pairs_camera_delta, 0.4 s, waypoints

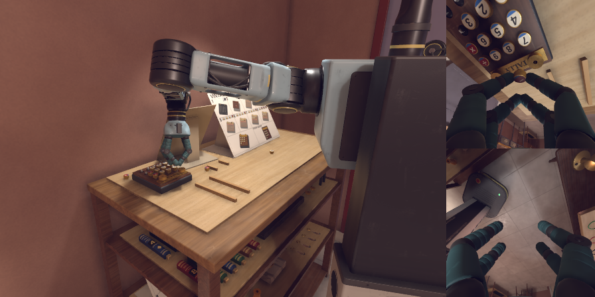R 683 -91 872, 6 98 19, 92 -13 37, 49, tips 19 -32 131, 19 32 131, -19 32 131, -19 -32 131. L -152 43 858, 0 100 3, 94 -1 35, 13, tips 19 13 130, 19 -16 131, -19 -5 130, -19 6 130. Base. Camera 418, 0 -95 -33

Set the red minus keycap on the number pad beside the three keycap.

R: position x=-1 y=+0 z=+1 rotation rx=+0.0 ry=+0.0 rz=-0.1 grip=-1 index index_x=+0 index_y=+0 index_z=+0 middle middle_x=+0 middle_y=+0 middle_z=+0 ring ring_x=+0 ring_y=-1 ring_z=+0 | L: position x=-105 y=+6 z=+10 rotation rx=-8.6 ry=+17.4 rz=-1.7 grip=-13 thumb thumb_x=+0 thumb_y=-10 thumb_z=-4 index index_x=+0 index_y=+20 index_z=-9 middle middle_x=+0 middle_y=+17 middle_z=-9 ring ring_x=+0 ring_y=-16 ring_z=-9 | base forward=+0 left=+0 turn_left=+0.0
